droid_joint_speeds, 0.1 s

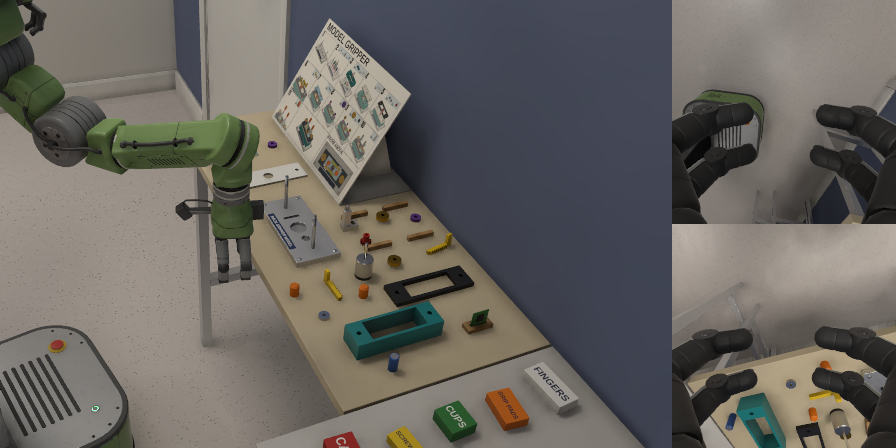R joints 57 -11 53 66 127 139 6, 300 -537 153, 1 0 -100, 44 90 0, 44, tips 18 -30 131, 18 30 131, -18 30 131, -18 -30 131. L joints 57 -10 51 68 127 139 -104, 300 545 147, 1 0 -100, 99 12 1, 44, tips 18 30 131, 18 -30 131, -18 -30 131, -18 29 130. Torso joints 819. Base. Camera -230 -1444 1050, 51 61 -60, 80 -59 8

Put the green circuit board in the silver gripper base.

[0.01, -0.01, 0.01, 0.00, 0.00, 0.00, -0.01, 0.65, 0.000, 0.000, 0.000, 0.000, 0.000, 0.000, 0.000, 0.000, 0.000, 0.000, 0.000, 0.000, 0.01, -0.01, 0.00, 0.01, 0.00, 0.00, -0.01, 0.65, 0.000, 0.000, 0.000, 0.000, 0.000, 0.000, 0.000, 0.000, 0.000, 0.000, 0.000, 0.000, 0.000, 0.133, -0.125, -0.10]
